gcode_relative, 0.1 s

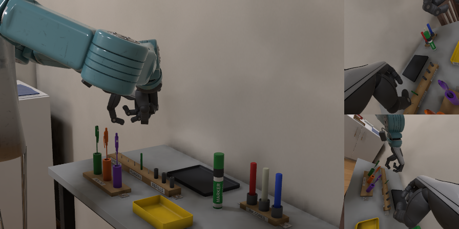R 410 -195 1007, 7 8 -99, 67 73 11, 5, tips 17 32 106, 18 62 108, 6 43 74. L 469 7 946, 6 -2 -100, -93 37 -6, 8, tips 18 -29 110, 18 -61 108, 7 -44 74. Base. Camera -284 -1341 1384, 54 80 -26, 83 -55 1

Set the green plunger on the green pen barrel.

T1 G91 G1 X0.0 Y0.0 Z0.0 A0.0 B0.0 C0.0 S5.8
T2 G91 G1 X9.3 Y1.0 Z-18.1 A-0.2 B0.0 C0.9 S5.3
